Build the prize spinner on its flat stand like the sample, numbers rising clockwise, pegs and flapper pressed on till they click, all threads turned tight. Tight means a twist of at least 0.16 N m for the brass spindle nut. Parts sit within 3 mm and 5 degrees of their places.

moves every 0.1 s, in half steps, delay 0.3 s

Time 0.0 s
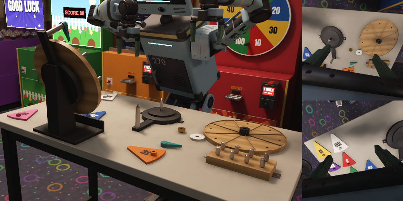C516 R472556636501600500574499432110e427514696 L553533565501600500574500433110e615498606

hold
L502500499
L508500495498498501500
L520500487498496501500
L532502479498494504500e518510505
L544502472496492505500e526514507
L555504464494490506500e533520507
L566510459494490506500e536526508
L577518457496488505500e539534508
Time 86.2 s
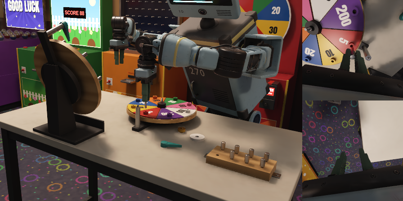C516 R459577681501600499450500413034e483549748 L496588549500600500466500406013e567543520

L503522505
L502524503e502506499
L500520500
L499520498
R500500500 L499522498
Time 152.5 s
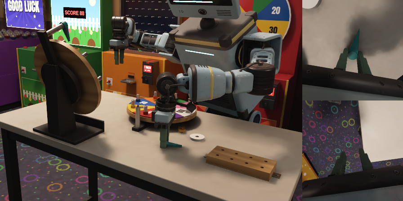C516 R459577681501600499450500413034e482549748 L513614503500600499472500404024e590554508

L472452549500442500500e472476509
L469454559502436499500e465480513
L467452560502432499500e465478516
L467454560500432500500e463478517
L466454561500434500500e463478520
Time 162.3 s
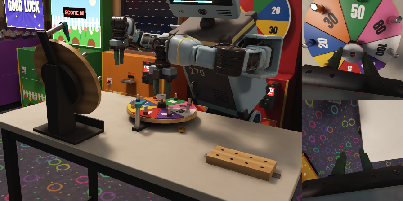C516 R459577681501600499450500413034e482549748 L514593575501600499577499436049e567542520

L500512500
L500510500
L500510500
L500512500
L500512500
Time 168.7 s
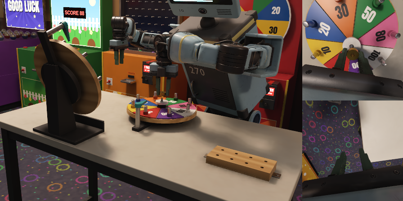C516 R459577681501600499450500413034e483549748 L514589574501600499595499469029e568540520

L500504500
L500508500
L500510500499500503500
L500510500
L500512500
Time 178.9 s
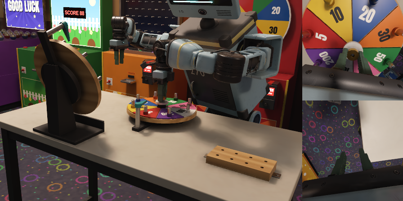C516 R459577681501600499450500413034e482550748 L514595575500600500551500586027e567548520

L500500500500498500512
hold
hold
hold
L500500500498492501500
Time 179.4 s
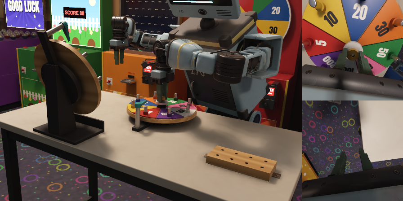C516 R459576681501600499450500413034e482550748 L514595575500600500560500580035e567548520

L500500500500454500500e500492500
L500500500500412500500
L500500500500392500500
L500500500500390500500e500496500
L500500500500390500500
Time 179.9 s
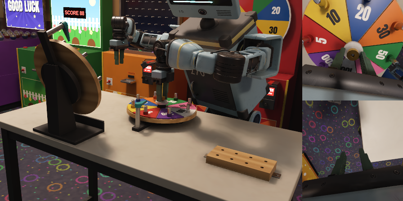C516 R459577681501600499450500413034e482550748 L514595575500600499547501588039e567547520

L500500500500388500500
L500502500500388500500
L500500500500390500500e500494500
L500500500500390500500
L500500500500388500500
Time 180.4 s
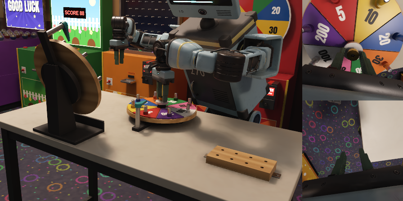C516 R459577681501600499450500413034e482550748 L514595575500600499447501585039e567547520

L500500500500388500500
L500500500500390500500e502494499
L500500500500388500500
L500500500500388500500
L500500500500390500500e500496500
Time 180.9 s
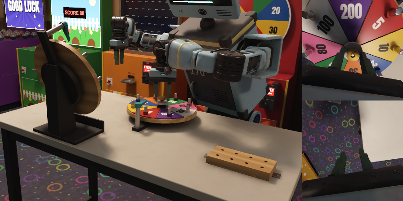C516 R459577681501600499450500413034e482550748 L514595575500600499400500506039e567547520

L500500500500388500500
L500500500501388502500
L500500500501390502500e502496499
L500500500500390500500
L500500500502388499500
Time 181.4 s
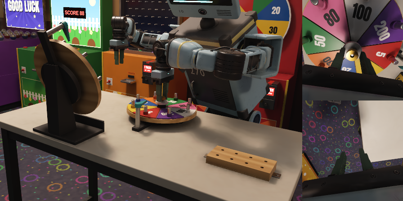C516 R459576681501600499450500413034e482549748 L514595575500600499455499411039e567545520

L500500500502388499500e502494499
L500500500500388500500
L500500500498390501500
L500500500500390500500
L500500500501388502500e502494499
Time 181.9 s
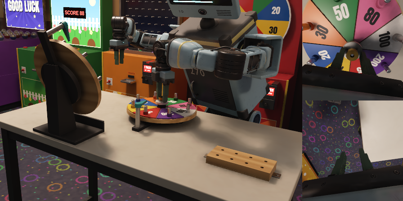C516 R459577681501600499450500413034e482549748 L514595575500600500555500417039e567544520

L500500500501396502461
L500498500500436500500
L500498500500478500500
L500500500500496500500
L500500500500508500500
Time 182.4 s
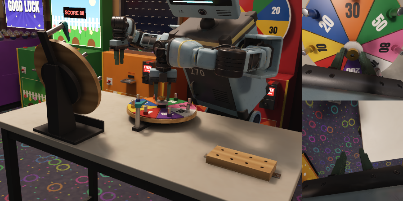C516 R459577681501600499450500413034e482550748 L514595575500600499600500505034e567543520

L500500500500548500500
L500500500500590500500e502500499
L500500500500608500500
L501500502500610500500
L501500502500610500500
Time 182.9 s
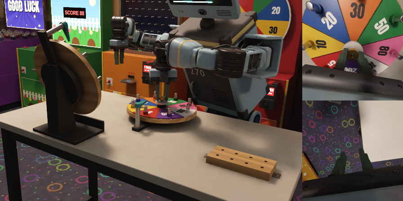C516 R459576681501600499450500413034e482550748 L514595575500600499600500499027e567544520

L501500502500612500500e498500501
L503500501500612500500
L502500499498612501500
L502500499498612501500
L502500499499610498500e500498500
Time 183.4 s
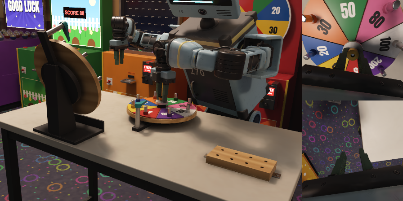C516 R459577681501600499450500413034e482550748 L513595575500600500550500414027e567545520

L502500499499610498500
L502500499498610501500
L503500498498612501500
L502500496497612499500e500498500
L502500496497612499500
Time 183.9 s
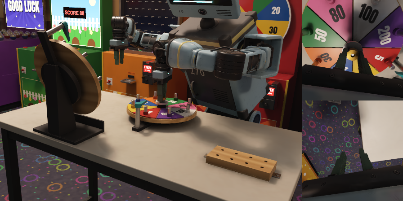C516 R459576681501600499450500413034e482549748 L513595575500600500450500414027e567545520

L501500497498610501500
L501500497498612501500e500498500
L501500497498612501500
L501500497498610501500
L499500496498612501500
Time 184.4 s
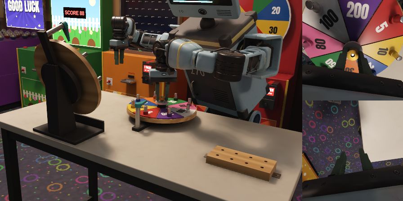C516 R459577681501600499450500413034e482549748 L514595576500600500400500501027e567547520

L499500496498612501500e502496499
L498500497498610501500
L499500498498610501500
L499500498498612501500
L499500498500612500500e502498499
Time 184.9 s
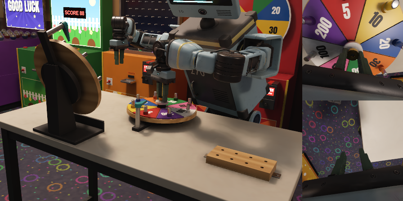C516 R459577681501600499450500413034e482549748 L514595575501600500443501583027e567547520

L499500498500604500500
L499500498501564502500
L499500498501522502500
hold
hold
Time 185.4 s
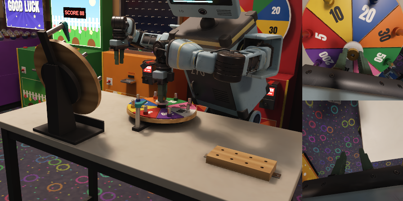C516 R459576681501600499450500413034e482549748 L514595575500600499551501586027e567547520

L498500501500500500512
hold
hold
L500500500
L502500499500492500500
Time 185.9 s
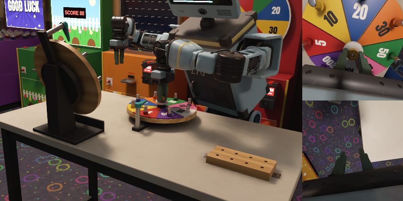C516 R459577681501600499450500413034e482549748 L514595575500600499560500580028e567547520

L500500500500452500500
L500500500500410500500e498496501
L500500500500392500500
L500500500500390500500
L500500500500388500500e500496500
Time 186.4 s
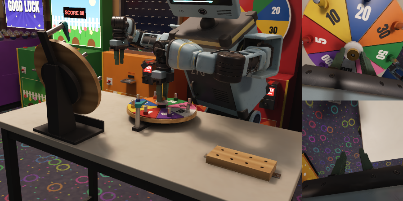C516 R459577681501600499450500413034e482549748 L514595575500600499547500588039e567548520

L500500500500388500500
L500500500500390500500
L500500500500388500500e500496500
L500500500500388500500
L500500500500388500500
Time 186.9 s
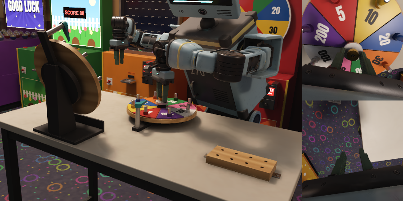C516 R459576681501600499450500413034e482549748 L514595575500600500447501585039e567547520

L500500500500390500500
L500500500500390500500e500494500
L500500500500390500500
L500500500500388500500
L500500500500388500500e500496500
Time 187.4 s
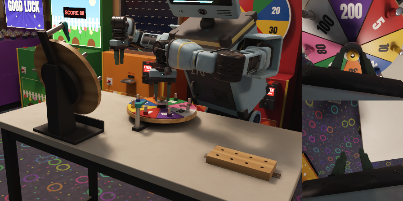C516 R459577681501600499450500413034e482549748 L514595575500600500400500496039e567547520

L500500500500388500500
L500500500500390500500
L500500500503390501500e502496499
L500500500501388502500
L500500500500388500500
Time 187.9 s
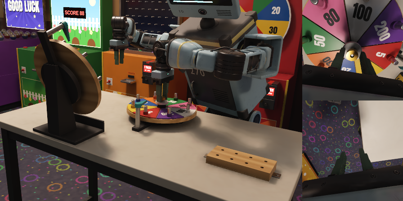C516 R459576681501600499450500413034e482549748 L514595575500600499455499411039e567545520

L501500502500390500500
L500500500500390500500e502494499
L500500500501388502500
L500500500501388502500
L500500500502390499500e500494500
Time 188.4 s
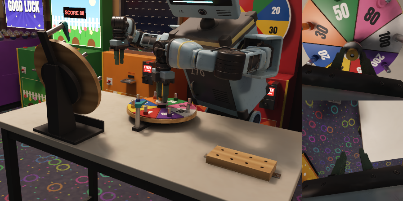C516 R459576681501600499450500413034e482550748 L514596575500600499555499417039e567545520

L500500500502398499461
L500500500500436500500
L500500500500476500500
hold
L500500500500508500500
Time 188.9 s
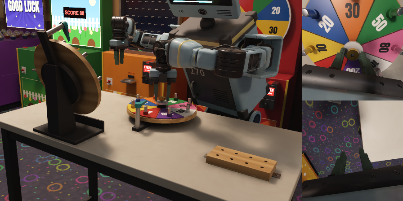C516 R459576681501600499450500413034e482549748 L514595575500600500600500505031e567544520

L500500500500548500500
L500500500500590500500
L500500500500608500500e500500500
L500500500500610500500
L500500500500612500500
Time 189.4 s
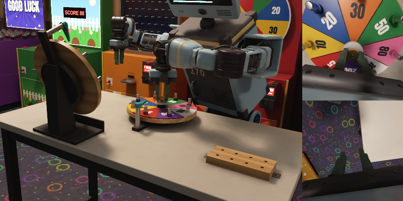C516 R459577681501600499450500413034e482549748 L514596575500600500600500500027e567544520

L500500500500612500500e500502500
L502500499500612500500
L502500499500612500500
L502500499500612500500e500500500
L502500499500610500500
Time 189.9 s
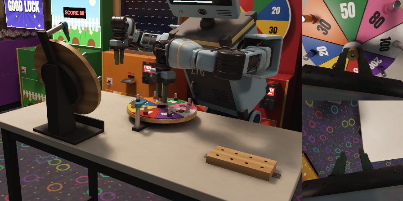C516 R459577681501600499450500413034e482549748 L514596575500600500559500419027e567545520

L502500499500612500500
L502500499500612500500
L502500499500612500500e500498500
L501500497498610501500
L501500497500612500500
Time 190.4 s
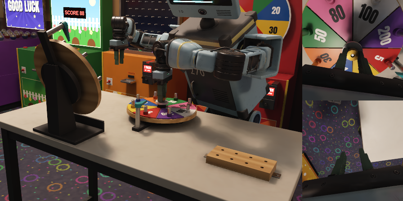C516 R459577681501600499450500413034e482549748 L514596575500600500449500414027e567546520

L501500497500612500500
L501500497498610501500e502498499
L501500497498610501500
L501500497500612500500
L501500497500612500500e502500499
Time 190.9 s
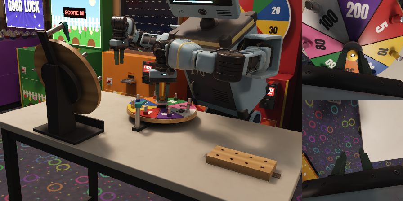C516 R459577681501600499450500413034e482550748 L514596575501600500400501492027e567547520

L501500497498612501500
L499500498498610501500
L499500498500610500500
L499500498500612500500e500498500
L499500498498612501500
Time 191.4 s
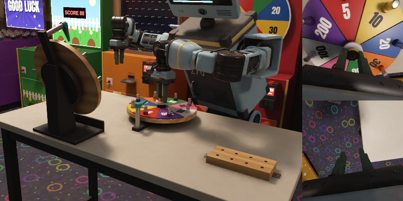C516 R459577681501600499450500413034e482549748 L514596575500600499453501588027e567547520

L499500498500604500500
L499500498500566500500
hold
hold
hold
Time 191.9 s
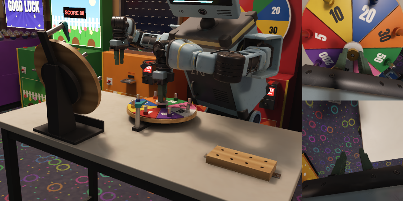C516 R459577681501600499450500413034e482549748 L514596575500600499551500586027e567548520

L500500500500500500512
hold
hold
hold
L500500500500474500500
